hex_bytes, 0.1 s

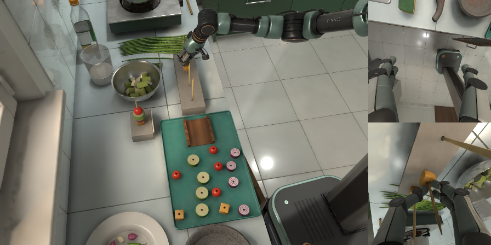R -17 900 934, -34 93 16, -75 -17 -64, 4, tips 0 -11 145, 12 10 147, -12 10 147. L 361 736 28, 0 100 0, -25 0 97, 126, tips 0 75 145, 12 -74 147, -12 -74 147. Base. Camera 1014, -2 82 57, 100 3 0

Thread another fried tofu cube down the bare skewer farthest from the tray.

81B7F1857800800800F68800800800800800800800800800800800800800800800000800800800800800800800800800800800800
